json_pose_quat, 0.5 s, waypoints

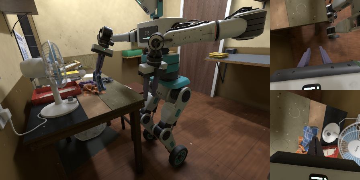R 492 -96 937, 39 -1 -92, 92 0 39, 3. L 352 277 861, 0 -20 -98, -100 0 0, 40. Base. Camera 714 744 1134, -47 -79 -38, -84 53 -6
{"right": {"position": [0.492, -0.096, 0.937], "rotation": [0.145, 0.694, 0.692, 0.138], "gripper": 0.003}, "left": {"position": [0.352, 0.277, 0.861], "rotation": [0.073, 0.704, -0.702, 0.072], "gripper": 0.040}, "base": [0.000, 0.000, 0.000]}

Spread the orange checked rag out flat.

{"right": {"position": [0.511, -0.030, 0.886], "rotation": [0.163, 0.690, 0.687, 0.158], "gripper": 0.004}, "left": {"rotation": [0.074, 0.704, -0.702, 0.073]}}
